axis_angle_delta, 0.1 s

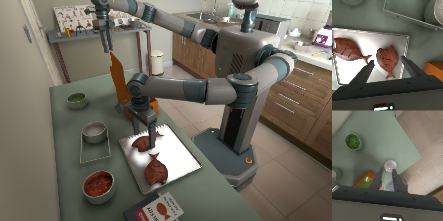R 677 -438 1114, 0 0 -100, -81 -59 0, 34. L 755 117 899, 0 0 -100, 15 -99 0, 101. Base. Camera 990 654 1477, -44 -67 -60, -84 55 0

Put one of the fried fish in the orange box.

right position: 0.0 0.0 0.0; rotation: -0.79 0.62 -0.03 0.1
left position: 0.1 0.0 -2.0; rotation: 0.63 0.77 0.02 0.2; gripper: 9.9
base: 0.0 0.0 0.0
